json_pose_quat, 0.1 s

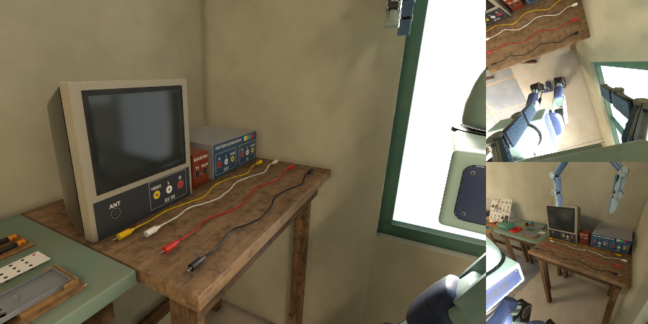R 233 -253 399, 0 0 -100, 0 -100 0, 138. Camera 106 510 318, 55 -78 -29, -82 -57 0
{"arm": {"position": [0.233, -0.253, 0.399], "rotation": [0.000, 1.000, 0.000, 0.000], "gripper": 0.138}}

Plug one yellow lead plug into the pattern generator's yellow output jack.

{"arm": {"position": [0.233, -0.253, 0.380]}}
